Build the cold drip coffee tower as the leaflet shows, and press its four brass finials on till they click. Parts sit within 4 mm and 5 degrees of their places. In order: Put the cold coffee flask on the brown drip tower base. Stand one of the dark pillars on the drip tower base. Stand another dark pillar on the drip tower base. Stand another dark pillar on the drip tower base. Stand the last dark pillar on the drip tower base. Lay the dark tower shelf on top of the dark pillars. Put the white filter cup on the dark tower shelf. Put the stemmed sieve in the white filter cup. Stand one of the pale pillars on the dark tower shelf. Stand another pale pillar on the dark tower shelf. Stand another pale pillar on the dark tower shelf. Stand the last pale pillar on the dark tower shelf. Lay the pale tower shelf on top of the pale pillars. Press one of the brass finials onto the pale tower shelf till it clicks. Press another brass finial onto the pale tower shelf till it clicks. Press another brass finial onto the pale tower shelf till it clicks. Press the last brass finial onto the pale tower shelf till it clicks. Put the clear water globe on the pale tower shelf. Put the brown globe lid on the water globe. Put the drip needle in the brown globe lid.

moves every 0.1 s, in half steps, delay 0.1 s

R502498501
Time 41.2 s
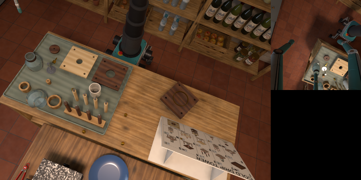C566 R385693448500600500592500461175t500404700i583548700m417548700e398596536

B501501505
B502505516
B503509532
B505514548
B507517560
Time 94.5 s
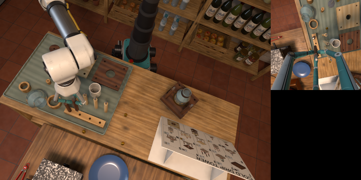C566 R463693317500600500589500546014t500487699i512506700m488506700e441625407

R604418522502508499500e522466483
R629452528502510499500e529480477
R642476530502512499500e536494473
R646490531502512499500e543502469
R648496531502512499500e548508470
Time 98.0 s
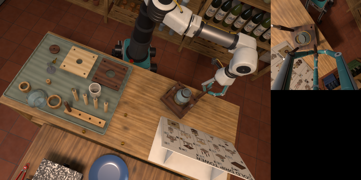C566 R621711346503600504600497508014t500487699i512506700m489506700e541633395

hold
hold
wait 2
R497498503
hold
hold
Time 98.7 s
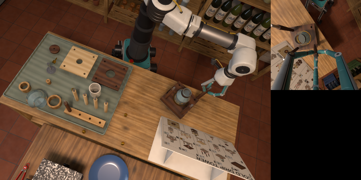C566 R620711346503600503600497508014t500487699i512506700m489506700e541633395

hold
hold
R497500505
R495504505
R495508505
R497510505
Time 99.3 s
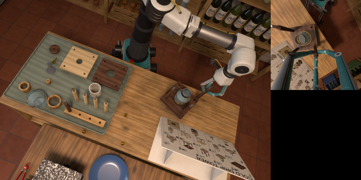C566 R620712347503600503600497508014t500487699i512506700m489506700e540634395

R499512504
R499512504
R499514504
R501518502
R501524502
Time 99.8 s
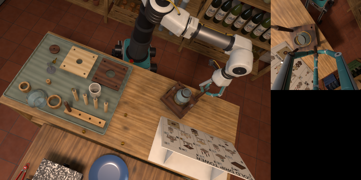C566 R619715347503600503600497508014t500487699i512506700m489506700e540635395

R501530502
R499528502
R499524502
hold
R501506504
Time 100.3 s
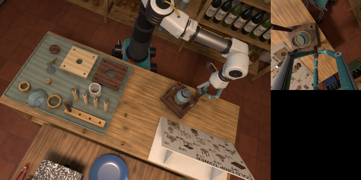C566 R619721347503600503600497508014t500487699i512506700m489506699e541638396

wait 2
Rt500500501i500500499m500500501
R501498502t500500501i500500501m500500501
Rt500499500i501500500m499500500
Rt500499499i501501500m499500499
Rt500498499i502501499m498501499
Rt500497500i503502500m498502500
Rt500493500i507504500m494504500
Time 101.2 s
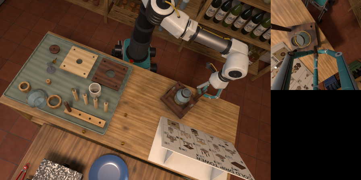C566 R620721347503600503600497508018t500485699i514507700m486507700e541638396

Ri505504500
hold
R499494502t500498500m498501500
R499476502i501500500
R498454501
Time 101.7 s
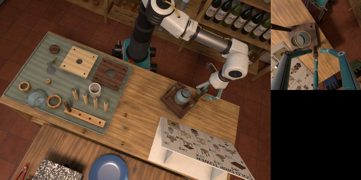C566 R620721347503600503600497508033t500477699i520512700m480511700e541638396

R496432501
R494420500
R477420498e467462480
R454428492e445466474
R418450490e409480466
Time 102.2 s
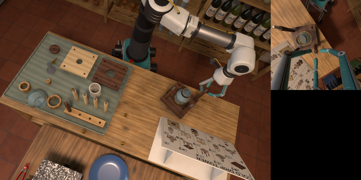C566 R618708346503600503600497508034t500477699i520511700m480512700e536632393

R387472484e381490463
R364488483
R355494481500498500500
R353496482
R353496482501498502500
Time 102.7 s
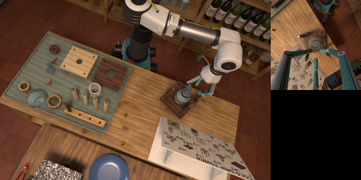C566 R595703343503600502600497509034t500477699i520511700m480512700e509631387

R355496481
R357498480e379496507
R357498480499498502500
R357498480
R357498480
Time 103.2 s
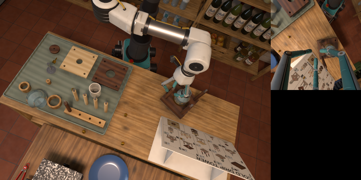C566 R565703338503600502600497510034t500477699i520511700m480512700e484631388

R355498481
R355498481
R355496481e405492531
R357496480501498502500e410488534
R357496480499498502500
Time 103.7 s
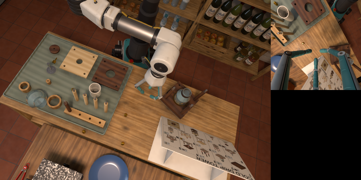C566 R536703334502600502599497510034t500477699i520511700m480512700e463630395

R357496480
R357496480
R357496480
R357498480e435490541
R357498480499498502500
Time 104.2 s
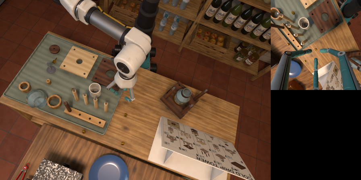C566 R507703330502600501599498511034t500477699i520511700m480512700e448629403

R355496481
R357496480
R355496481
R357496480
R357496480499498502500e471490523
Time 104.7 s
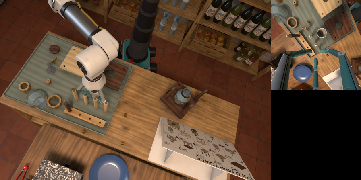C566 R478703326501600501599499512034t500477699i520511700m480512700e438628410

R362496481
R370498483
R399510487
R429522491
R463522496
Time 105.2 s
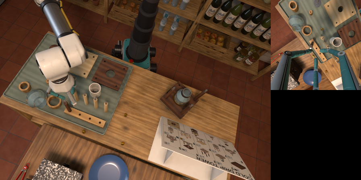C566 R453704322501600501599499513034t500477699i520511700m480512700e435627413

R485514500
hold
hold
hold
hold
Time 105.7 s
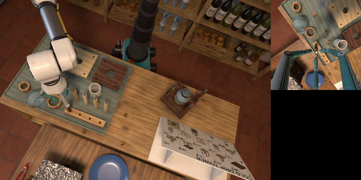C566 R449706322500600500599500513034t500477699i520511700m480512700e435628413

hold
R505496503
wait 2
R507512502
R509530502
R509552502
R506564500
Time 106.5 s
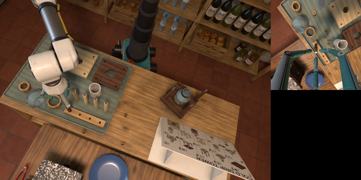C566 R450709322500600500599500513034t500477699i520511700m480512700e436630413

R503566503
R501558504
R503540503
hold
hold
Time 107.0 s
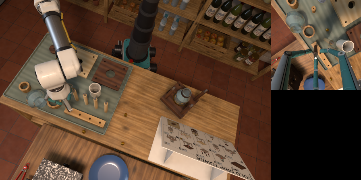C566 R450721322500600500599499513034t500477699i520511700m480512700e437634412

hold
hold
Rt500510500i491495500m509495500
hold
hold
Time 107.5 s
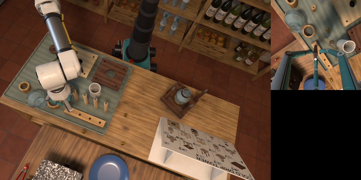C566 R450721322500600500599500513018t500485699i514508700m486508700e437635412

R501496504
Rt500502500i497499499
Rt500503500i496498498m503498499
Rt500504499i495498497m504498498
Rt500504499i494497497m505497498
Rt500504499m505497498
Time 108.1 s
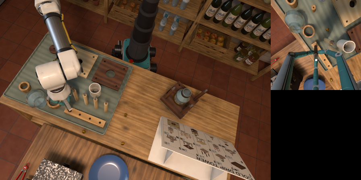C566 R450721322500600500599500513015t500487700i512507699m488507700e437635413

Ri493496498m506496498
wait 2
R502484501e503492497
R502472501e501488498
R502462501e499482498
R505460503
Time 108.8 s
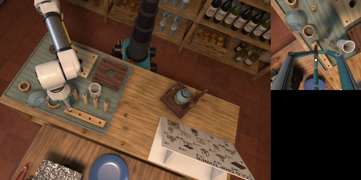C566 R450719321500600500599500513014t500487700i512507699m488507699e437633413

R505456503
R505452503
R503450503
R501450502
R501460502
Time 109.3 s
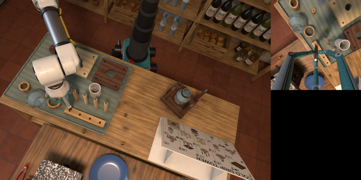C566 R451711322500600500599500513014t500487700i512507699m488507699e436629413

hold
hold
hold
hold
R503474503
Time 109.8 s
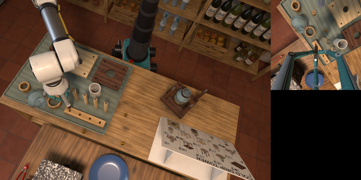C566 R450707321500600500599500513014t500487700i512507699m488507699e435628413

R503450503
R503414503
R503390503e500456494
R503370503e502450493
R507358502e506444492
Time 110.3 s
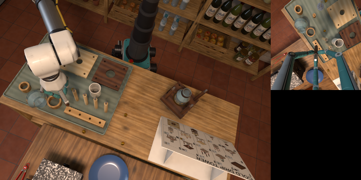C566 R450692321500600500599500513014t500487700i512507699m488507699e435622413

R526362509e507450494
R551376519e506454492
R585414530e507472494
R613454539501502502500e505488495
R631494544e507502494
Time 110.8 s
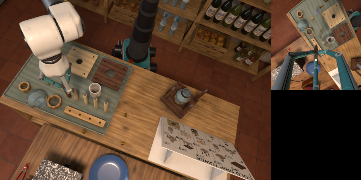C566 R459672324500600500599500513014t500487700i512507699m488507699e435615413

R636518546
R638530548
R638534548
R638534548500502500500
R638536548e530518475
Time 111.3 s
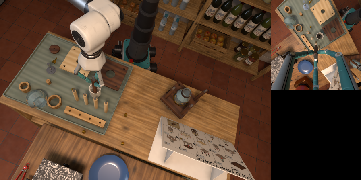C566 R485676332499600500599501512014t500487700i512507699m488507699e437616410

R638534548e535514471
R638536548
R638536548
R638536548
R638536548499502498500
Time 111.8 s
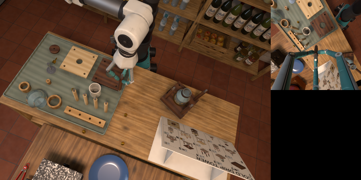C566 R512684341499600499599501511014t500487700i512507699m488507699e445620404

R638536548
R638536548e574518460
R638536548
R638534546
R638534546498502501500
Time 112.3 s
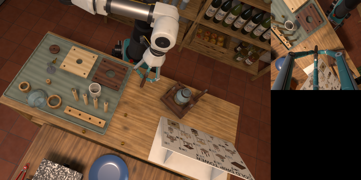C566 R542692350499600499600501510014t500487700i512507699m488507699e463624394

R638536546
R638536548
R638536548
R638534548
R637536548500502500500e614518484
